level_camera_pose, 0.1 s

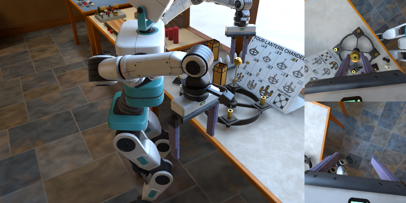R 89 557 562, 0 100 0, -80 0 -61, 128. L 378 631 1172, -1 98 -21, -100 0 5, 39. Base. Camera 1701, -3 59 81, 100 5 0
R522639390500600500420500439128 L595658543499598479400500505039 B500500500

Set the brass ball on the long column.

L594659543499598479400500505000
